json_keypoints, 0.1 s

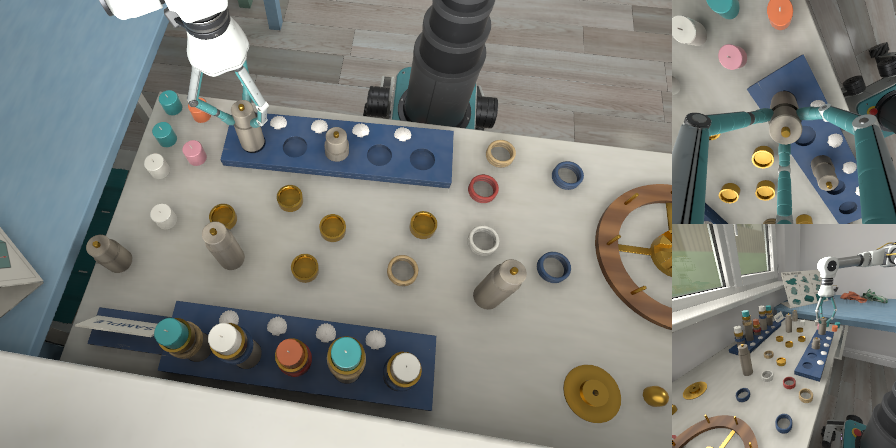R 361 -368 109, -1 2 -100, -51 86 2, 30, tips 0 -20 198, 19 12 199, -18 12 199. Base. Camera 812 -128 779, -38 -8 -92, -14 99 -3
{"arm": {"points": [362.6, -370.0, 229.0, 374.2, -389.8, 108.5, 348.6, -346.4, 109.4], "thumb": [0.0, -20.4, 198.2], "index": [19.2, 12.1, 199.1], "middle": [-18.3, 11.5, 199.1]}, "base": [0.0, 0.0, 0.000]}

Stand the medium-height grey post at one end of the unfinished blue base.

{"arm": {"points": [363.2, -370.8, 222.7, 370.5, -383.6, 102.3, 352.4, -353.0, 103.2], "thumb": [0.0, -0.3, 192.0], "index": [-14.5, -5.1, 185.1], "middle": [13.0, -5.3, 185.1]}, "base": [0.0, -0.1, 0.000]}
